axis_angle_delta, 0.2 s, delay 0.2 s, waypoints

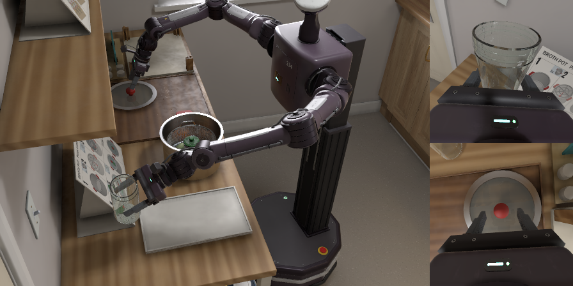R 603 -536 86, 42 -7 -90, -17 -98 0, 70. L 829 296 220, 92 0 -38, 12 -95 28, 77. Base. Camera 944 1296 1263, -29 -71 -64, -93 37 1

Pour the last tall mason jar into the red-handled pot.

right position: 0.0 0.0 0.0; rotation: -0.28 -0.94 -0.20 0.2
left position: 3.7 3.9 -3.0; rotation: 0.98 -0.13 -0.17 8.5; gripper: 6.7
base: 0.0 0.0 0.0
